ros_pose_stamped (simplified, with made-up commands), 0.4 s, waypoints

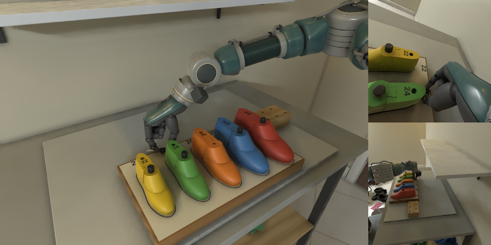R 543 -35 863, -9 7 -99, 63 77 0, 5, tips 15 32 124, 16 60 125, 7 44 71, -10 41 63, -21 39 57. Base. Camera 167 221 1226, 63 -56 -54, -67 -74 -1
pose: {position: {x: 0.5426, y: -0.0350, z: 0.8628}, orientation: {x: -0.336, y: -0.940, z: -0.018, w: 0.052}}
gripper: {position: 0.0053}
thumb: {thumb_x: 0.0154, thumb_y: 0.0316, thumb_z: 0.1241}
index: {index_x: 0.0160, index_y: 0.0601, index_z: 0.1252}
middle: {middle_x: 0.0067, middle_y: 0.0436, middle_z: 0.0710}
ring: {ring_x: -0.0097, ring_y: 0.0408, ring_z: 0.0633}
little: {little_x: -0.0211, little_y: 0.0394, little_z: 0.0571}
base: {forward: 0.0000, left: 0.0000, turn_left: 0.000}

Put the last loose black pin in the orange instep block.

pose: {position: {x: 0.5424, y: -0.0346, z: 0.8654}, orientation: {x: -0.336, y: -0.940, z: -0.018, w: 0.051}}
gripper: {position: 0.0042}
thumb: {thumb_x: 0.0156, thumb_y: 0.0323, thumb_z: 0.1235}
index: {index_x: 0.0160, index_y: 0.0594, index_z: 0.1246}
middle: {middle_x: 0.0066, middle_y: 0.0436, middle_z: 0.0723}
ring: {ring_x: -0.0096, ring_y: 0.0408, ring_z: 0.0644}
little: {little_x: -0.0205, little_y: 0.0390, little_z: 0.0573}
base: {forward: 0.0000, left: 0.0002, turn_left: 0.000}
